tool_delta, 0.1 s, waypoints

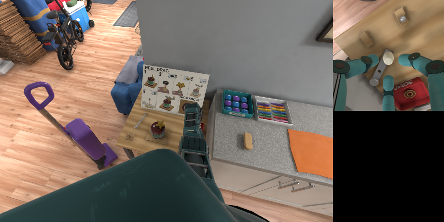R 144 819 366, 0 100 0, -28 0 96, 37, tips 0 -27 153, 24 14 153, -23 13 153. Base. Head 66 54. Camera 882, 0 81 59, 100 0 0

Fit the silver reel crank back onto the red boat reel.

R500500520500500499499t500500500i500500500m500500500
